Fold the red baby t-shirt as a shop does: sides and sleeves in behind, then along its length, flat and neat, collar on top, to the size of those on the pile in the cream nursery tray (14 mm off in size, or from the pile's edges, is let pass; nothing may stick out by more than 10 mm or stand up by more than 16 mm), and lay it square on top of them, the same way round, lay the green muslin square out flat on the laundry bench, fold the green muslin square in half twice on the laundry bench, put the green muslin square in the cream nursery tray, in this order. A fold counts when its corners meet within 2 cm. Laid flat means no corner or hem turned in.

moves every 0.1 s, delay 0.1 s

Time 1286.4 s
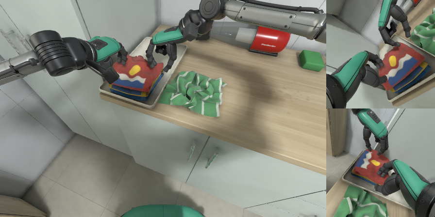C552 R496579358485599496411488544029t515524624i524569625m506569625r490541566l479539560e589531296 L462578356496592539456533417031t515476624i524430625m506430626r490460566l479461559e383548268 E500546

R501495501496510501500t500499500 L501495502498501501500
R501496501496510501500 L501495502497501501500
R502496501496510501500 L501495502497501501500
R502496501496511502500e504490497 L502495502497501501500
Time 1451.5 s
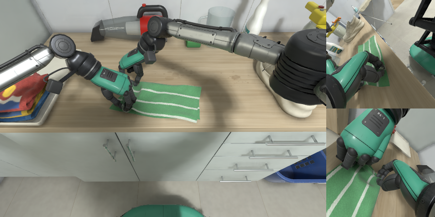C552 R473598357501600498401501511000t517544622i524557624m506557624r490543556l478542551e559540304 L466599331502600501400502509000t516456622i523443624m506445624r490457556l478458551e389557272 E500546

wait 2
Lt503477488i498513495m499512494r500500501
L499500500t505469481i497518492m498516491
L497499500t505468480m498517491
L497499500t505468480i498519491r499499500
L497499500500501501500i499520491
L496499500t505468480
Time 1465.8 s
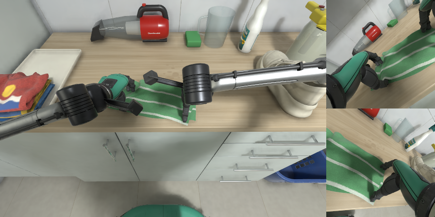C553 R520598332501600502532497595096t515491624i523603625m507603625r490540566l479539559e594532293 L469596337505596528484529406056t514489624i524418625m507418626r490460566l478461560e386562262 E500546

L500499503
L501500502
hold
L500501501
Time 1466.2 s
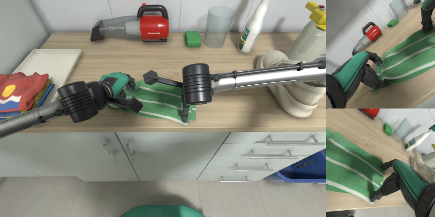C553 R520598332501600502532497595096t515491624i523603625m507603625r490540566l479539559e594532293 L469596338505596528484529406056t514489624i524418625m507418626r490460566l478461560e386563263 E500546

hold
hold
L500501500
Lt501500500
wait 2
R500500500501500502500
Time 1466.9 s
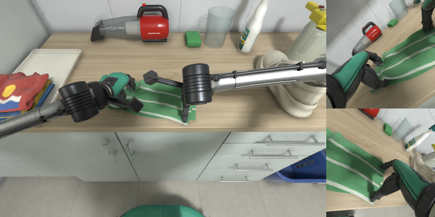C553 R520598332501600502532497595096t515491624i523603625m507603625r490540566l479539559e594532293 L469596339505596528484529406056t515489624i524418625m507418626r490460566l478461560e386563263 E500546

R500500500501500504500
R501500499502500505500
R501500499502500504500 Lt501500501
R501500500502500504500 L500500501
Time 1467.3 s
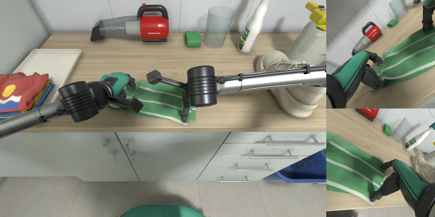C553 R520598332496600505532497595096t515491624i523603625m507603625r490540566l479539559e596533292 L469596339505596528484529406056t515489624i524418625m507418626r490460566l478461560e386563263 E500546

R501500500502500504500
L500500501
R500500500500500501500 L500500502
hold
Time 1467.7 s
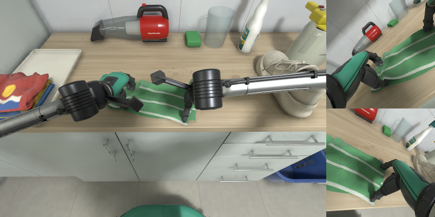C553 R520598332492599507532496595096t515490624i523603625m507603625r490540566l479539559e599533290 L469596339505596528484529406056t515489625i524418625m507418626r490460566l478461560e386563263 E500546

L500500502
L501500503t500499499
L501500504
hold
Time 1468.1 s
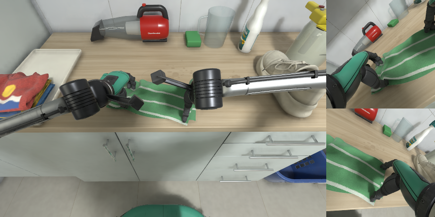C553 R520598332491599507532497595096t515490624i523603625m507603625r490540566l479539559e599533290 L470596340505596528484529406055t516488625i524418625m507418626r490460566l478461560e387563264 E500546

L500500502
Lt500501500
L500501500
hold
L500501500
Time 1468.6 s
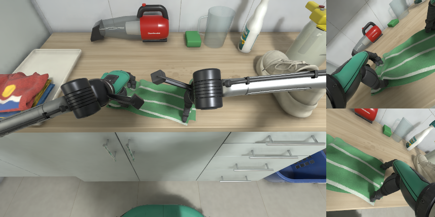C553 R520598332491599507532497595096t515490624i523603625m507603625r490540566l479539559e599533290 L470596341505596529484529406055t515488624i524418625m507418626r490460566l478461560e387563264 E500546

R501500500500499500500
R502500501 Lt499501501
R502500502500499500500
R502500502500498500500e503496498
R502500501 L500502500
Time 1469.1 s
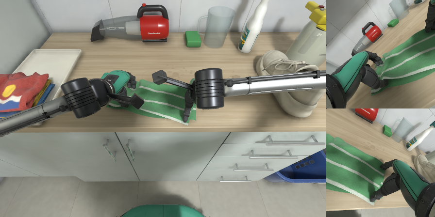C553 R521598332491599506531497595096t515490624i523603625m507603625r490540566l479539559e600533289 L470596341505596528484529406055t515488625i524418625m507418626r490460566l478461560e387563264 E500546

R502500501501499501500
R502500501501499501500
R502500501500498500500 Lt500502499
R502500501500498500500
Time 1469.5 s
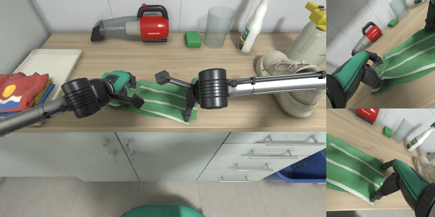C552 R522598333490599507529496596096t515490624i523603625m507603625r490540566l479539559e601533288 L470596341505596528484529406055t515488625i524418625m507418626r490460566l478461560e387563265 E500546

R502500502
R502500502500499501500 Lt500502500
R502500501
R501500500500499500500
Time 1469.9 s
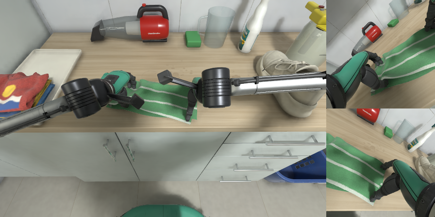C553 R522598334489599507527497596096t515490624i523603625m507603625r490540566l479539559e602533287 L470597341505596528484529406055t515488624i524418625m507418626r490460566l478461560e387563264 E500546

Lt500502500
hold
hold
R500497500
R500495500 Lt500503501
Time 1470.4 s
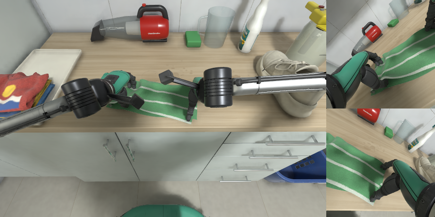C553 R523598334489599506526497596096t515490624i523603625m507603625r490540566l479539559e603533287 L470597341505596528484529406055t515488624i524418625m507418626r490460566l478461560e387563264 E500546

R500494501
R500493501
R500493500
R500494500499499500500t500503501i500499500m500497500
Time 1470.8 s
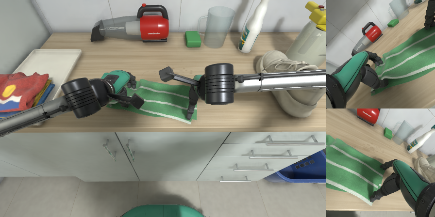C553 R523596334489599506526497596096t515490624i523603625m507603625r490540566l479539559e603532286 L470596341505596528484529406055t515488625i524418625m507418626r490460566l478461560e387563264 E500546

R501497500499498500500t500505501m500498500
R501499499500496500500t500515503i500495501m500493500r500501498l500500499
R501500499501495500500t500503500i500497500m500497500r500500501l500500501
R502500499501494500500t500506501i500495501m500495500r499500500l500500499 Lt500503500
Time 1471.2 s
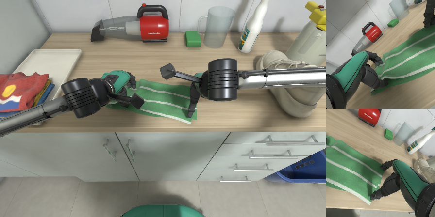C553 R523594333489599505523497597088t515497625i523601626m507600625r490540565l479539559e604531285 L470596341505596528484529406055t515488625i524418625m507418626r490460566l478461560e387563264 E500546

R501500499500494500500t500518501i500489501m500489500r500500498l500500498
R501500499500494500500t500499499i501498499m500496500r500500501l500500501
R501500499500494500500t500495498i501500499r500500501l500500501 Lt500503499
R502500498501493500500t500490498i500501499m500501500
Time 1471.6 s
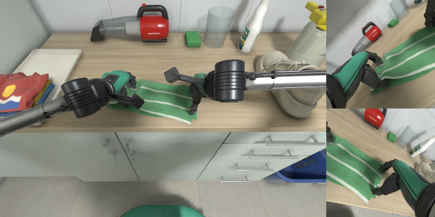C553 R523595333489599505514496599065t515510627i523591627m506590625r490540564l479539558e607531283 L470596341505596528484529406055t515488625i524418625m507418626r490460566l478461560e387563264 E500546

R502500499501493500500t500498499i500497500m500499500
R501500499500492500500t500503500i500496500m500496500e507496493 Lt500503500
R501500499500492500500i500496500
R501500499501493501500t500503500
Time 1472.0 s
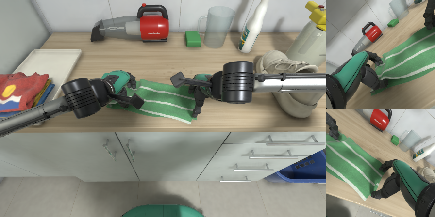C553 R524595332488599505503496600074t515501625i524591626m506591625r490540566l478539559e610531280 L470597341505596528484529406056t515489624i524418625m507418626r490460566l478461560e387563264 E500546

R501500499501495501500t500504500m500498500
R501500499500498500500t501516500i499493500m500492499r500500498l501500498
Rt500501500i500499500m499500500r500500501l501500500 Lt500503501
Rm500502500r500500501
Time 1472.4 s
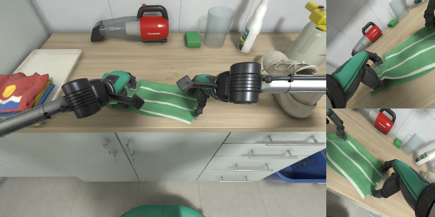C552 R524595332487599505495495600064t515508625i523587626m506586625r490540566l479539559e611531278 L470597341505596528484529406055t515489624i524418625m507418626r490460566l478461560e387563264 E500546

R500501500i501504500r500500501
R500503500
R500505500
R500504500
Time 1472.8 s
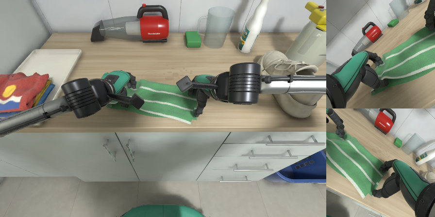C552 R525596332488599504496495600067t515506625i524588626m506588625r490540566l479539559e611531278 L470597341505596528484529406055t515488625i524418625m507418626r490460566l478461560e387563265 E500546

R500504500 Lt500504500
R500504500
R499504500
R499504500
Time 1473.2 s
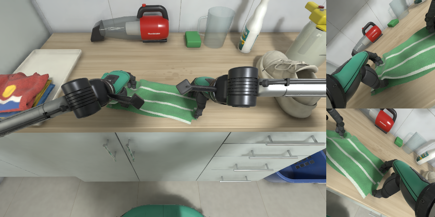C552 R525597332488599504496495600068t515505625i524589626m506588625r490540566l479539559e611532278 L470597341505596528484529406055t515488625i524418625m507418626r490460566l478461560e387563265 E500546

R500503500
Rm500499500
Rt500505500i499498500m500497500r500500499l500500499
Rt500510500i499496500m500495500r500500497l500500497
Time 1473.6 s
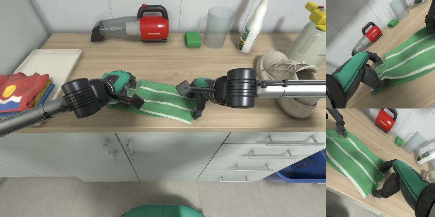C552 R524598332487599504496495600067t515505625i524589626m506588625r490540566l479539559e611532278 L470597341505596529484529406055t515489625i524418625m507418626r490460566l478461560e387563265 E500546

Rt500512500i499495500m500494500
Rt500509500i500496500r500500497
Ri500496500m500496500r500500497l501500498 Lt500504499
Ri500496500m500497500l500500498
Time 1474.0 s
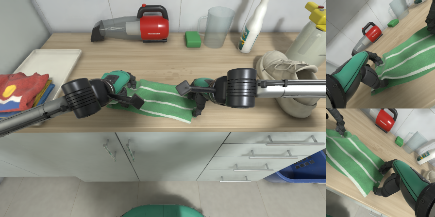C552 R524598332487599504495495600053t515514625i523583626m506582625r490540563l479539556e611532278 L470597341505596529484529406055t515488625i524418625m507418626r490460566l478461560e387563265 E500546

Rr500500498
Rt500499500i500501500m500501500r500501500l501500500
R501501501500501500500t500498500m500502500r500500502l500500502
Rt500491500i501508500m500509500l500500504 Lt500503501
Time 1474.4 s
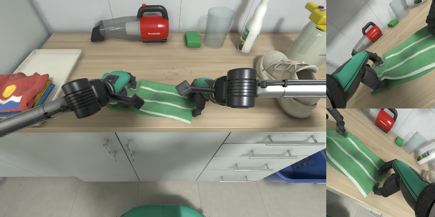C552 R524598332487599504496495600051t515514625i523581626m506580625r490540561l479540555e611532278 L470597341505596529484529406056t515489624i524418625m507418626r490460566l478461560e387563265 E500546

R500501500t499496500i501501500m500503500r500500502
R500501500500501500500t499491499i500505499m500506500r500500502l500499502
Ri500502499m500502500r500500502l500500501
Rt499487499i500508500m500508500r500500502l500500501
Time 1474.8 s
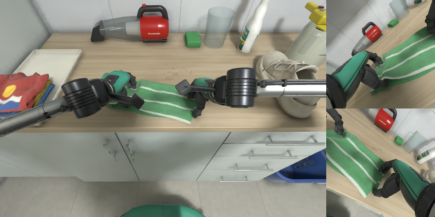C552 R524598332487599504497496600063t515508624i524586625m506586625r490540564l478539559e611532279 L470597341505596528484529406056t515489624i524418625m507418626r490460566l478461560e387563265 E500546

R500501500500501500500t500494500i500501500m500501500 Lt500503500
Rt500490499i500505500m500506500
Rt500494500i500502500m500503500r500500501 Lt500502500
R500500500500501500500t500492499i500506500m500506500
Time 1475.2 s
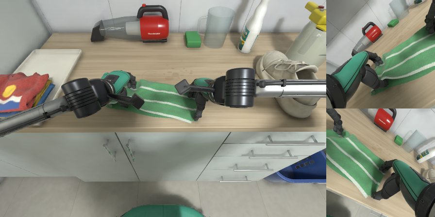C552 R525599332487599504498496600078t515498624i524591625m506591625r490540565l478539559e611532279 L470597341505596528484529406056t515489624i524418625m507418626r490460566l478461560e387563265 E500546

Rt500496500i500503500
R500500500t500495500i500504500m500506500
Rt500499500i500503500m500506500
R500500500500501500500i500503500
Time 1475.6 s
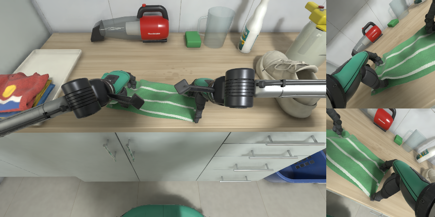C552 R525599332487599504499496600090t515492624i524596625m507597625r490540566l478539559e611532279 L470597341505596528484529406056t515489624i524418625m507418626r490460566l478461560e387563265 E500546

Rt500502500m500501500
Rm500499500
Rt500502501m500498500
Rt500502501
Rt500503501
Lt500502500
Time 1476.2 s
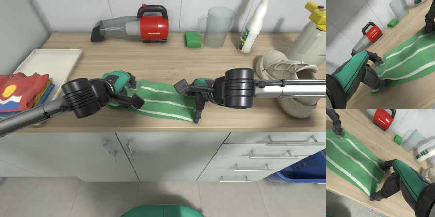C552 R525598332487599504500496600090t515493624i524599625m507599625r490540566l478539559e610532279 L470597341505596528484529406056t515489624i524418625m507418626r490460566l478461560e387563265 E500546

hold
Rt501503500
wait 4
Rt500501501
R501501500
